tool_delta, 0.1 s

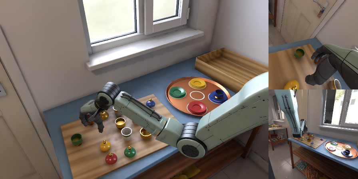R -219 686 640, 1 100 0, -81 1 59, 68, tips 19 13 149, 31 100 151, 8 100 150, -13 48 80. Base. Camera 1543, -3 60 80, 100 4 0

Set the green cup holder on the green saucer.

R541528500499501495501t500500500i500500500m500500500r500501500 B500500500
